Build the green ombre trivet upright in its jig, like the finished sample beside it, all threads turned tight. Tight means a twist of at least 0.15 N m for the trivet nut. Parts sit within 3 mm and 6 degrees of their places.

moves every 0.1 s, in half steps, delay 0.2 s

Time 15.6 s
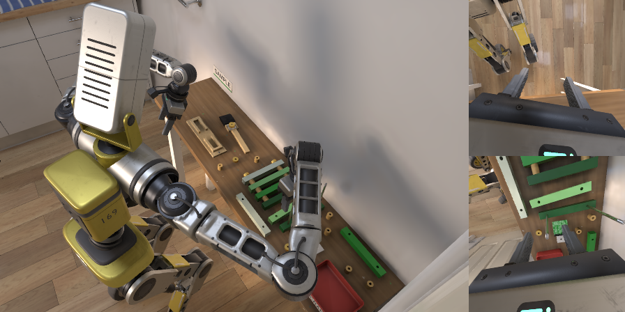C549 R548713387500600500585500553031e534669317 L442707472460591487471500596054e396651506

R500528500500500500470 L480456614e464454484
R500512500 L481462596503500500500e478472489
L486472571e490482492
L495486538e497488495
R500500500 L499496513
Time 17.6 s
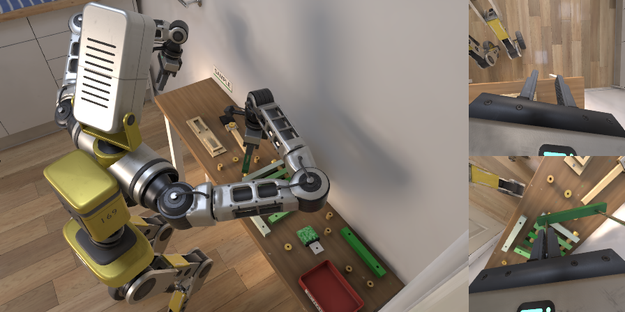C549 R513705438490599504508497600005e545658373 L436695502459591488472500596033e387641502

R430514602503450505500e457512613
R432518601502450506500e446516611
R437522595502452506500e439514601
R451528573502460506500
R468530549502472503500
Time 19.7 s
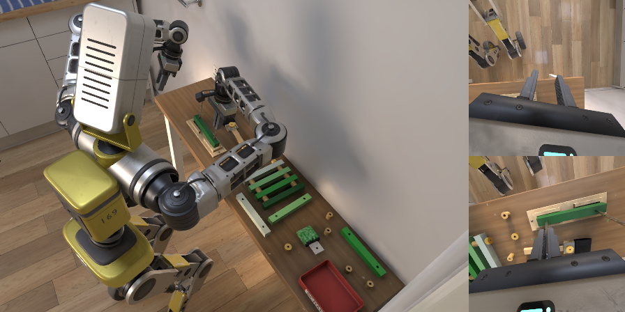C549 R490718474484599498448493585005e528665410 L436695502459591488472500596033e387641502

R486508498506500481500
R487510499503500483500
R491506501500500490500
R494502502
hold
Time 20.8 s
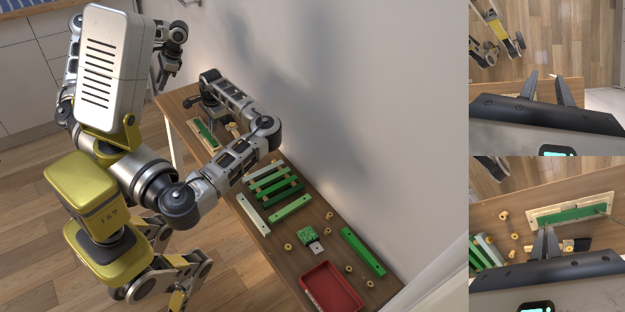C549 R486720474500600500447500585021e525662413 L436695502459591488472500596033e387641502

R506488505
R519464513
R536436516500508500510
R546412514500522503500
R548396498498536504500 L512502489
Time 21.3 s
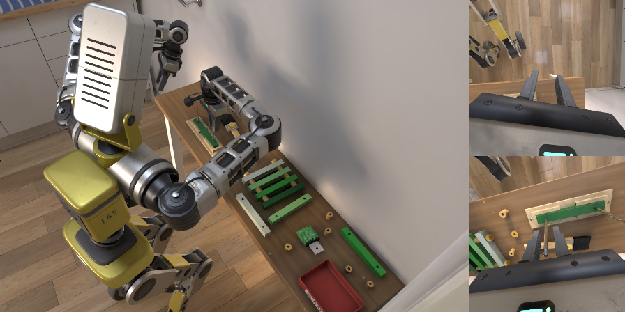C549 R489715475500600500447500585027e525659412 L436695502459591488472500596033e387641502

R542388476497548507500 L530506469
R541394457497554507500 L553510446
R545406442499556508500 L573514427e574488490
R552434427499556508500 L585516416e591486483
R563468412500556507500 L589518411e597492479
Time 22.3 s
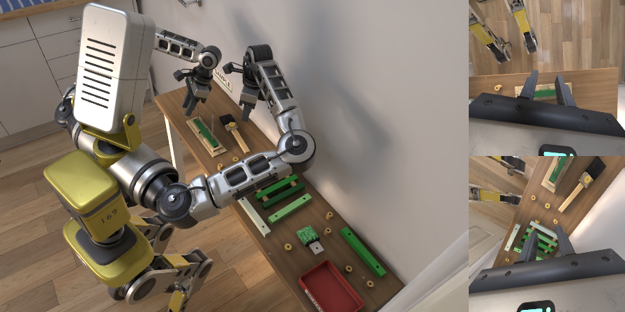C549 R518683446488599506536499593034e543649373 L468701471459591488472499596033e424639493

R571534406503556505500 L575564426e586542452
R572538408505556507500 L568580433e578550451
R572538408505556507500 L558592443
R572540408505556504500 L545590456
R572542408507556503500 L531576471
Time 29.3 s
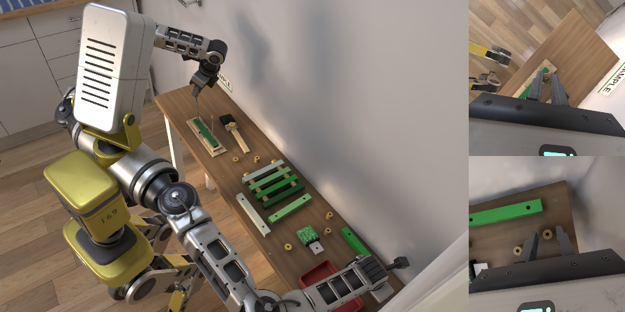C549 R602739341536591522552500415034e518674300 L470700499463591520548500588016e419638495

R500502500 L500552500
L500576500e513530508
L500586500e517536507
R500498500 L500588500e517538507
R500490500 L500588500
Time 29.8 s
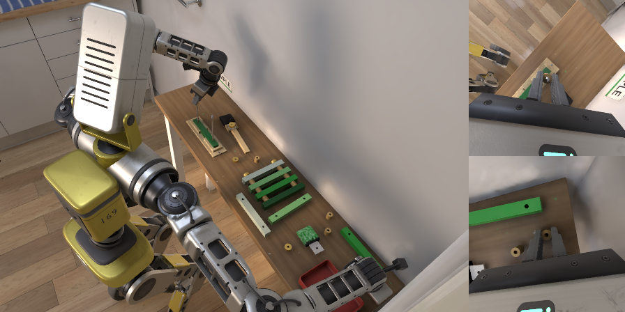C549 R602740341536591522552500415017e518674300 L470713499463591520548500588016e422644497

R500478500 L500582500
R500462500 L500558500
R500454500 L500532500
R500466500 L500512500
hold
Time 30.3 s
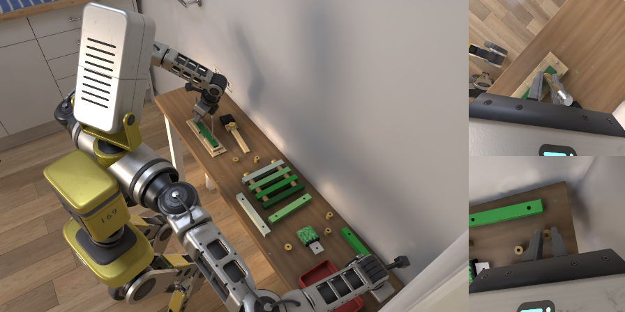C549 R602735341536591522552500415017e517674299 L470733499463591520548500588016e425654498

hold
hold
hold
R483496521500494500500e492510496 L500502500500500500513
R462488546500486500500 L504500499
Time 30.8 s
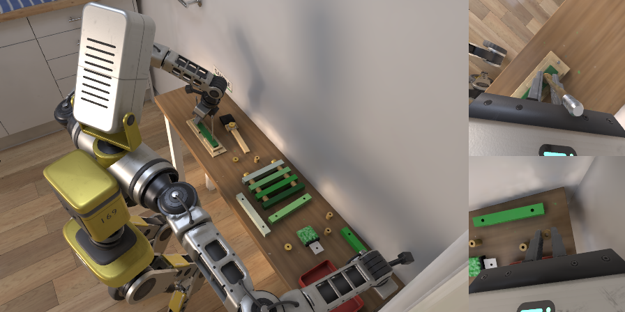C549 R602732341536591522552500415017e517674299 L470733499463591520548500588016e425654498

R439482570500480500500 L524492488
R425478584500476500500 L545480484500506500500
R419478590500472500500 L563478520500532500500e539498475
R417478594500472500500 L571484567500558500505e531504481
R417476594498472501500 L571488599500574500500e519508489
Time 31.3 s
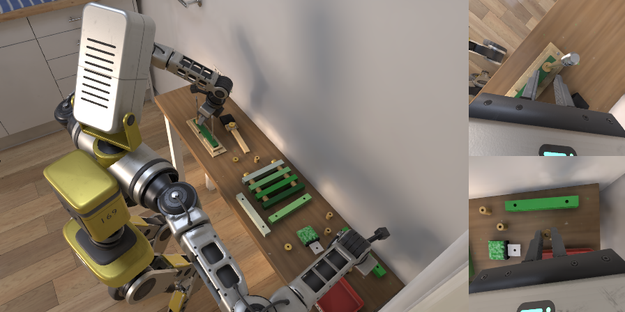C549 R586727359532590528567500426017e513675297 L478730499465591523556500583029e431654495

R417476594500472503500 L566492608500578500500e508512497
R417478594501472502500 L552492617502578499500e493512507
R417478594501472502500 L531492618502578499500e473510521
R417476594500472500500 L486490605502578499500e428494543
R417474594500472500500 L440488586500578500500e382478555
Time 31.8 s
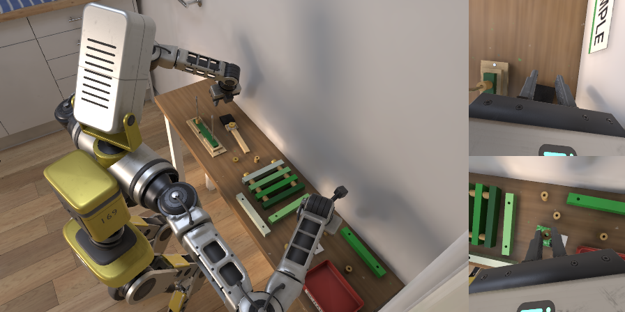C549 R564721384523591535584500445017e518674300 L493728527487591540596501529034e432657495

R416474593500474500500 L406488558499578498500e348472555
R418476592501474502500 L392490534499578498500
R418478592501472502500 L388492515500576500500
R416478593501472502500 L391494505500572500500e332522507
R416478593500472500500 L410496500500560500500e363530496
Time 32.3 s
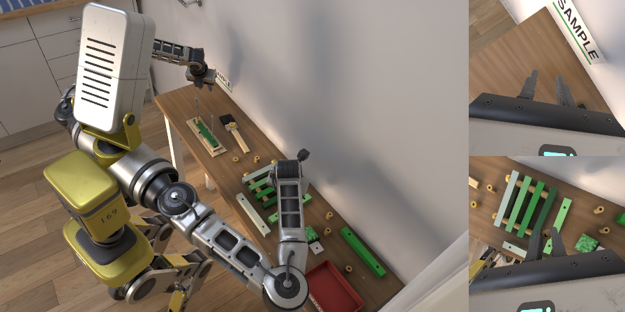C549 R542714408514591540595500467017e533669315 L470725541517591539592500460034e394653506

R418476592500472500500 L433496498500544500500
R418476592500474500500e543462611 L464498498500524500500
R418476592501474502500
R418476592501472502500
R418476592501472502500
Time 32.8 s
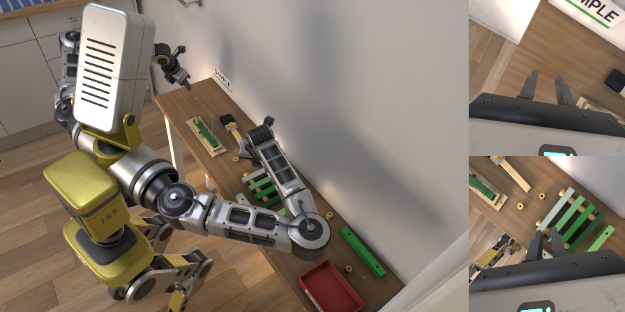C549 R520708433504591541600500492017e545661344 L455724540529590531573500432034e371658505

R418476592502472499500 L500500500500500500500
R416476593502472499500e487472621
R416478590501474502500e475472618
R421478587501474502500
R435480572502478499500
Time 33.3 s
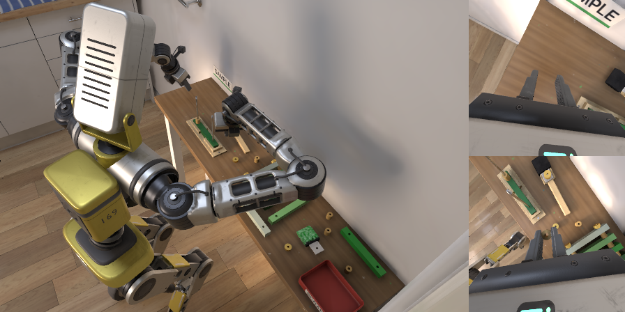C549 R498702457493591541599500517017e544654376 L455725540529590531573500432034e372658505

R452486553502484499500
R473492528
R491498509501498502500
hold
hold
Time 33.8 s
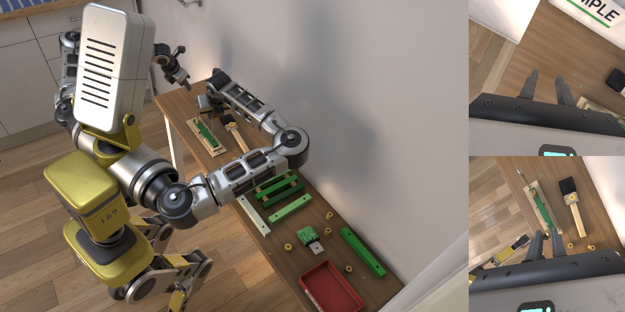C549 R487699469488591540596500528017e538653391 L455725541529590531573500432034e372657505

hold
hold
R502500499
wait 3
R496500515
R491500528
R491504526
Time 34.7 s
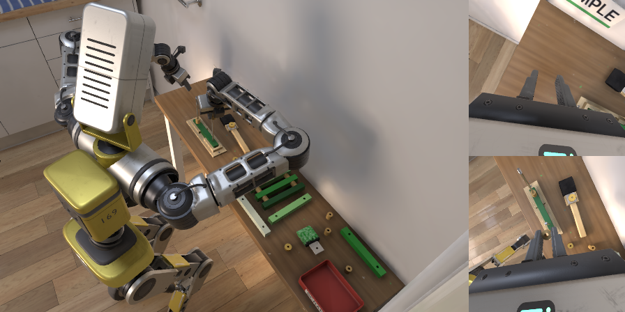C549 R487699469488591541596500528017e538653391 L455725540529591531573500432034e372657505

R496506515
R499510506
R500514503
R500520500
R500528500
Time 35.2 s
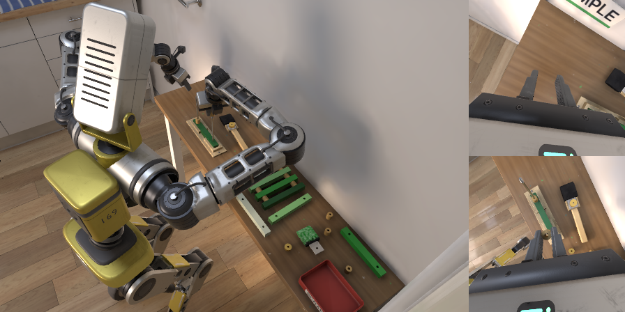C549 R486701474488591541596500528017e537654395 L455724540529590531573500432034e372657505

R500550500
R500574500
R500588500
R500588500e502536506
R499586498
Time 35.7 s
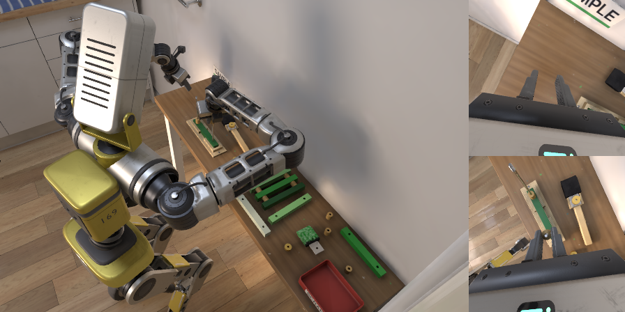C549 R486714474488591540596500528017e538661396 L455725540529591531573500432034e372657505

R500582500
R500560500
R500532500
hold
R502504499
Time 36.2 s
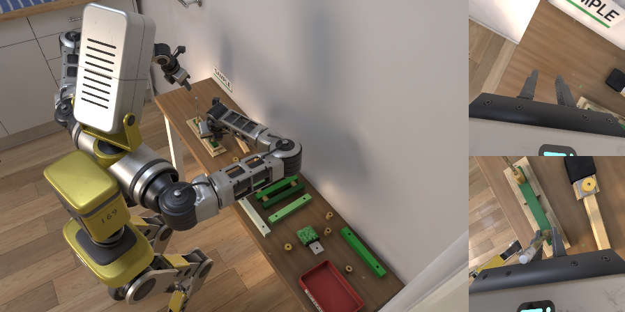C549 R486733474488591541596500529017e538670397 L455725540529591531573500432034e372658505

hold
hold
R500504500499500498512
hold
R500502500
hold
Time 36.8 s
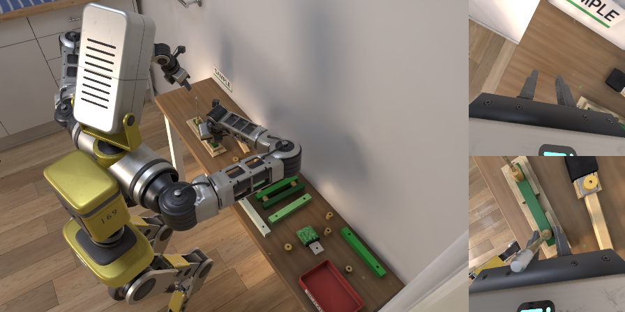C549 R486734474488591541596500529029e537670397 L455725540529591531573500432034e372658505

R502496496
R513488481
R529480461497498500511
R556486437494498495500
R580494422494496492500
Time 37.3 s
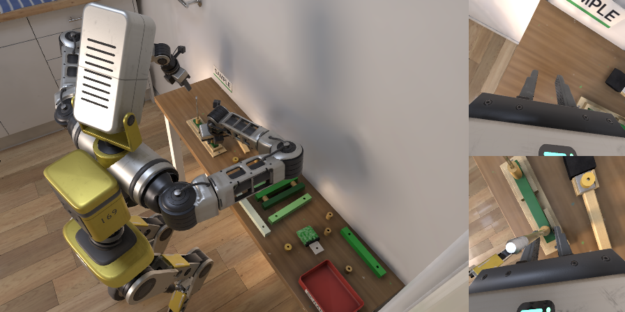C549 R489732470488591540596499529040e540668393 L455725541529590531573500432034e372658505

R591500414493496490500e531482401
R591500414491496491500
R593500416491496491500
R594500415490496490500
R593502416492496489500
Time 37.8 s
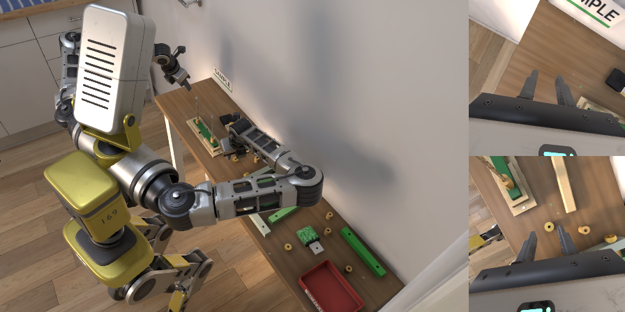C549 R509731450494594535595494532040e546665372 L455725540529591531573500432034e371658505

R593500416493496490500e492496398
R594500415493496490500
R593500416492496489500
R593502416492496489500
R594500418493498490500
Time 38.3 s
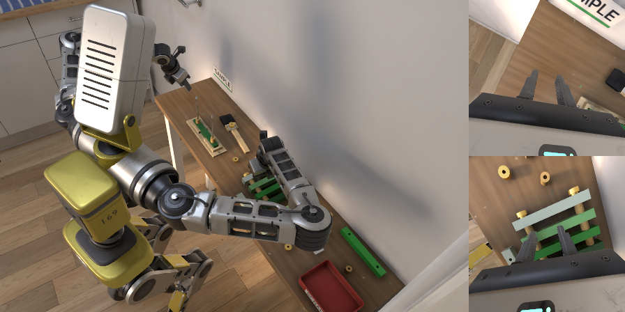C549 R536731425502596528592487536040e545666340 L455724540529590531573500432034e371658505

R594500418493498490500
R594500418492496489500
R594500415492496489500e471504447
R594500415493496490500
R594500418495496489500
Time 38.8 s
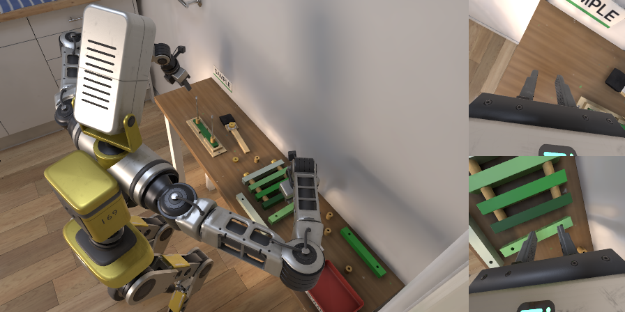C549 R558731405510597523590481540040e539669324 L455724540529590531573500432034e371658505

R594500418494496487500
R594498418494496487500
R593500416493496490500
R593500416493496490500
R590500420495496489500
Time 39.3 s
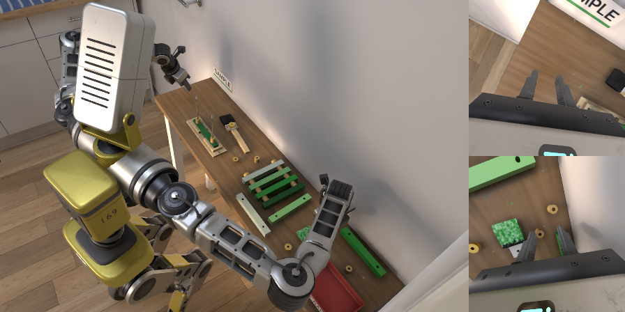C549 R586731381519597518586475545040e532671314 L455725540529590531573500432034e372657505

R575500436495498489500
R554500452497498492500
R530498477
hold
R501500502499500498500
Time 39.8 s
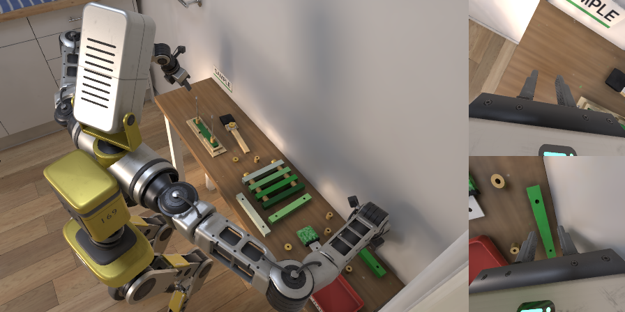C549 R603731365525596515583471547040e532671314 L455724540529590531573500432034e372657505

R498500501
hold
R500502500
R500512500
R497524500
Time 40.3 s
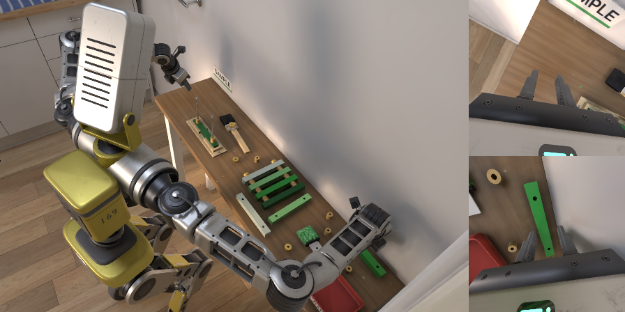C549 R603731365526595515583470547040e532671314 L455725540529590531573500432034e372657505

R497530500
R497528500
R497524500
R497518500
R500512500
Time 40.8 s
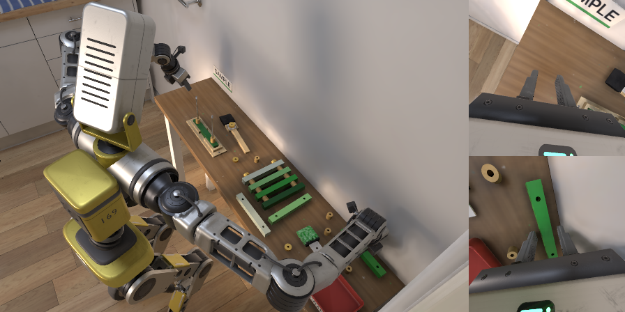C549 R602738365526596515583470547040e532671314 L455725540529591531573500432034e372657505

R500508500500500500460
hold
hold
hold
hold
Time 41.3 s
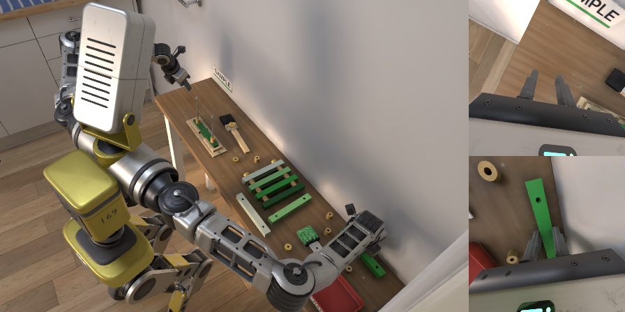C549 R602739365526595515583470547023e532671314 L455724540529590531573500432034e372657505

hold
R498498501
R490482507
R479462519498500501500
R452452543498500504500
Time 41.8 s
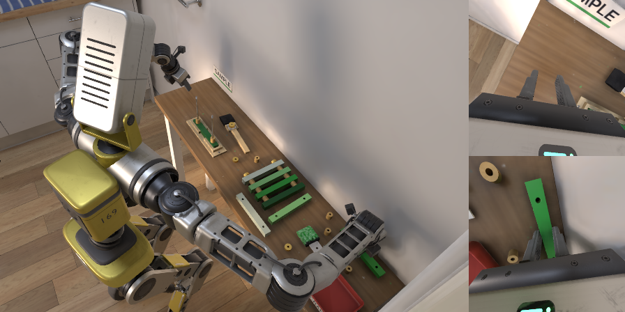C549 R601738366526596515583471548022e532671314 L455725540529591531573500432034e372657505

R425454564498500504500
R412458576498500504500
R410458577497500507500
R410460577497498507500
R408460578497498507500
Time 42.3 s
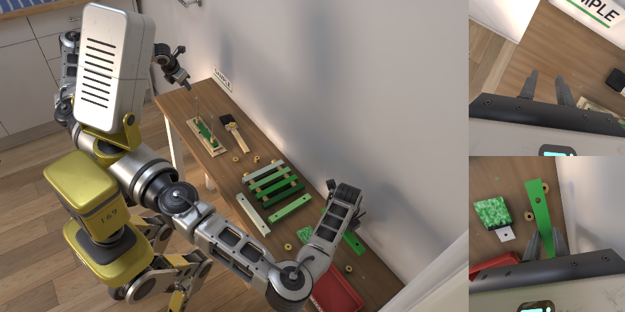C549 R583726382522597512584474548022e532670314 L455724540529590531573500432034e372657505

R408460578496500505500e527480542 Le499500498
R408460578496500505500e531472552
R410458577497500507500e531468559
R410462577497498507500e531466569
R410460577497498507500
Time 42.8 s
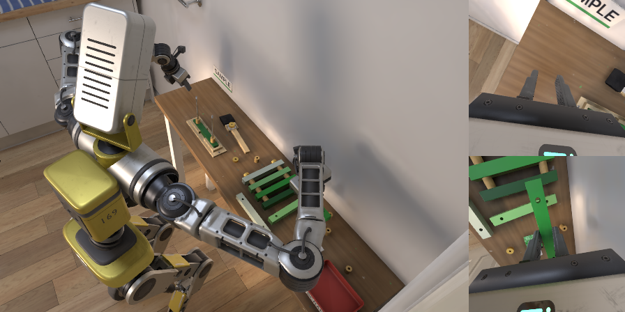C549 R559715403518598510585480549022e539665326 L455724540529590531573500432034e372657505

R408460578
R408462578497500507500
R408464578497500507500
R410464577497500507500
R408464578498498504500e494456607
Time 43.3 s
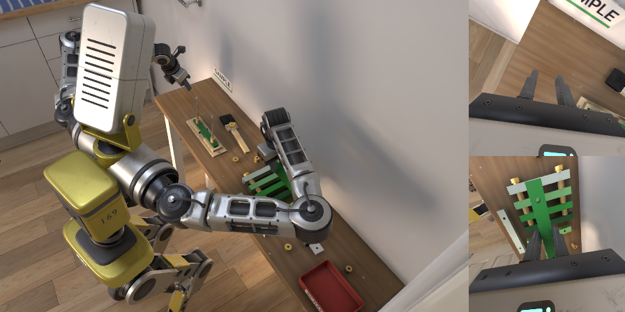C549 R535705423513599507585486550022e545655350 L455724540529591531573500432034e372657505

R408466578498498504500e483456609
R408468581496500505500e476462609
R408472581497500507500e468470608
R407476580499500506500e458474605
R407480580499498506500e449478601
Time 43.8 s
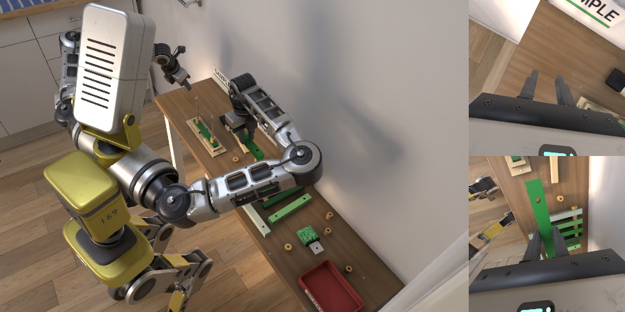C549 R510696444508600504585491551022e540645379 L455724541529590531573500432034e372657505

R405482581499498506500
R405488581497500507500
R405496581496500505500
R406508582498498504500
R410518577499498506500
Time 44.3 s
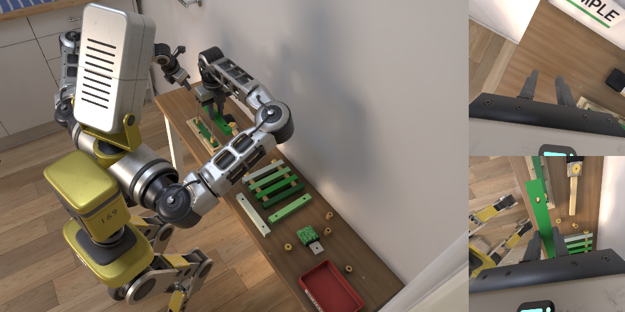C549 R485693466503600501585497552022e524642406 L455724540529591531573500432034e372657505

R429524562
R450526544500500503500
R476518524
hold
R500500500
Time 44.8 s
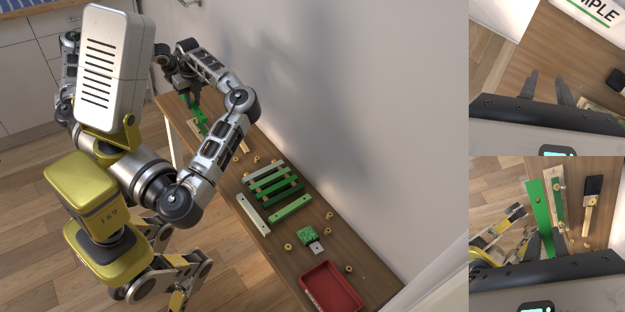C549 R469698480500600499585500552022e509645420 L455725540529590531573500432034e372657505

hold
R503500500502500499500
R517498510506500491500
R534496520512500482500
R540496526512500479500
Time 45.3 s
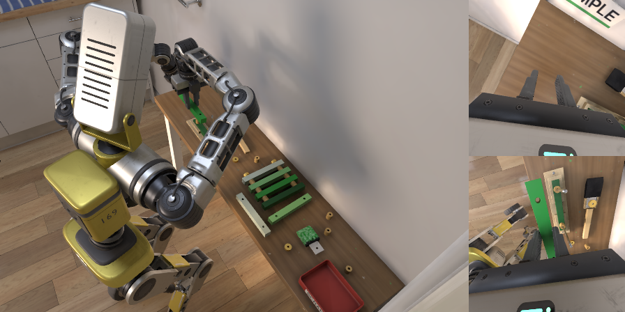C549 R469698480501600500585499552022e508646420 L455725540529590531573500432034e372657505

R539498524510500483500
R529500517505500489500
R518502509502500496500
R508504504502500499500
R504504502
